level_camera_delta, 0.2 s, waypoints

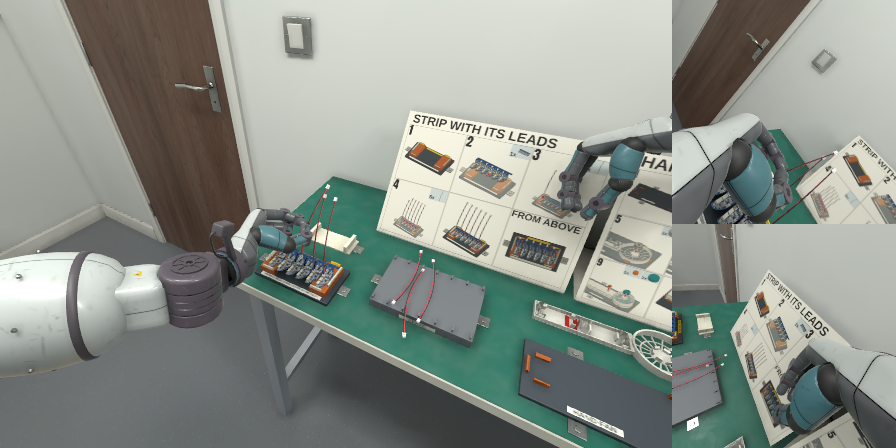R 438 330 480, -22 95 -22, -22 17 96, 15, tips 21 40 153, 30 75 154, 6 75 154. L -53 403 505, 89 25 39, 42 -7 -91, 0, tips 24 -50 133, 28 -65 135, 9 -55 79. Base. Camera 527, 0 61 79, 100 0 0

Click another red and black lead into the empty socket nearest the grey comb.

R500500499500500500499t500500500i500501500m500500500 L499503502500499498500t501494497i501505497m500500500 B500500500
